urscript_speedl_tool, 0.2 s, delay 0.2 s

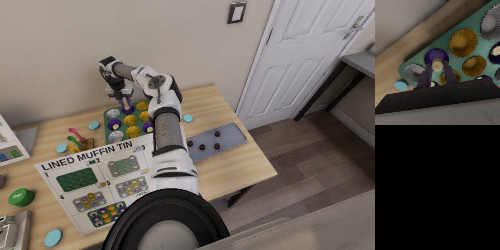R -321 595 598, 1 100 0, 100 -1 1, 28. Base. Head -16 52. Camera 668, 0 79 61, 100 0 0

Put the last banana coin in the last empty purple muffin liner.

speedl(in_tool([0.000, -0.003, 0.001, 0.00, 0.00, 0.00]), a=5)
rq_move(193)
set_base([0.000, 0.000, 0.00])
set_head([0.00, 0.00])
